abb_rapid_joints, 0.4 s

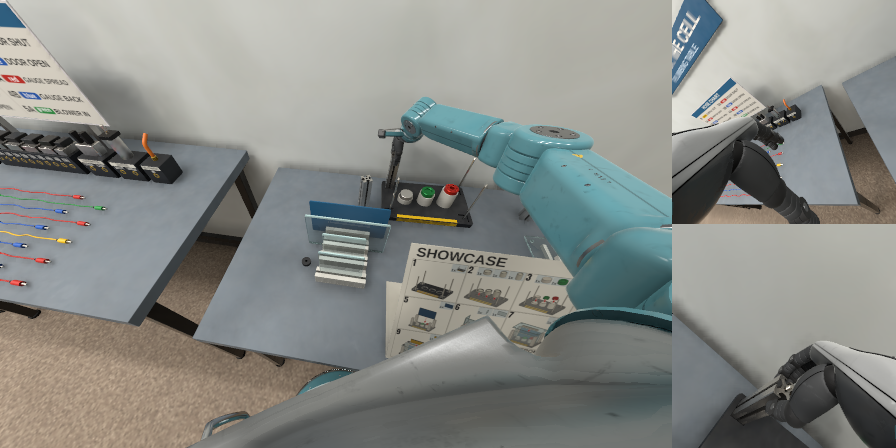R joints 80 41 -85 50 56 -51 50, 668 -440 925, 0 0 -100, 88 -48 0, 23, tips 16 27 124, 24 65 125, 7 65 125. L joints 67 70 -18 118 77 -105 34, 423 377 1213, 0 0 -100, -100 0 0, 96, tips 15 12 123, 21 -106 124, 4 -106 125. Torso joints 341. Base. Head -20 52. Camera 127 -26 1390, 58 -21 -79, -34 -94 0
T_ROB_R: MoveAbsJ [80.4,40.9,-85.1,49.6,56.4,-51.0,50.0], vmax, fine, tool0;
T_ROB_R: g_MoveTo 22.9;
T_ROB_R: Set_thumb [16.2,27.3,124.1];
T_ROB_R: Set_index [24.2,65.1,125.1];
T_ROB_R: Set_middle [7.3,65.4,125.0];
T_ROB_L: MoveAbsJ [67.3,70.2,-18.5,118.3,77.4,-104.7,34.1], vmax, fine, tool0;
T_ROB_L: g_MoveTo 96.0;
T_ROB_L: Set_thumb [15.2,12.0,123.1];
T_ROB_L: Set_index [21.2,-105.7,124.2];
T_ROB_L: Set_middle [4.1,-106.2,125.3];
Set_torso [341.3];
Set_base [0.0,0.0,0.0];
Set_head [-19.9,51.9];

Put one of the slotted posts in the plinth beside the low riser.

T_ROB_R: MoveAbsJ [80.5,40.8,-85.1,49.8,56.3,-51.1,50.2], vmax, fine, tool0;
T_ROB_R: g_MoveTo 26.3;
T_ROB_R: Set_thumb [15.9,25.3,124.3];
T_ROB_R: Set_index [23.9,67.7,125.2];
T_ROB_R: Set_middle [7.2,67.0,125.1];
T_ROB_L: MoveAbsJ [67.2,70.3,-18.5,118.3,77.4,-104.7,34.1], vmax, fine, tool0;
